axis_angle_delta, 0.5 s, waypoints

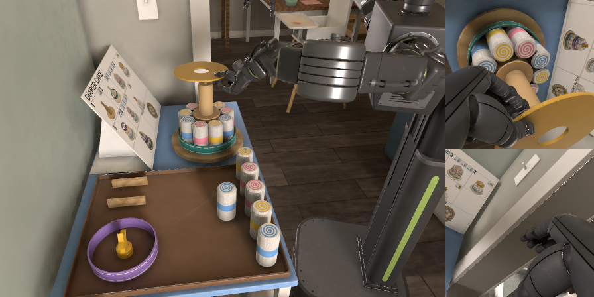R 476 -251 1174, 26 0 -97, 97 0 26, 81, tips 13 -10 103, 18 89 104, 3 89 105, -11 90 102, -24 88 86. L 543 93 1067, 87 -49 -1, 2 1 100, 0, tips 13 -32 104, 20 -43 105, 6 -44 104, -9 -36 47, -18 -35 43. Base. Camera 331 941 1447, 19 -79 -59, -97 -23 0

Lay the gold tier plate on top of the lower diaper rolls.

right position: 0.0 0.0 0.0
left position: -0.5 -1.0 -2.0; rotation: -0.07 -0.15 -0.99 3.2; gripper: 0.0; thumb: 0.4 -3.0 -1.6; index: -0.3 1.2 -0.6; middle: -0.2 1.1 -0.7; ring: 0.0 0.0 0.0; little: 0.0 0.0 0.0
base: 0.0 0.0 0.0
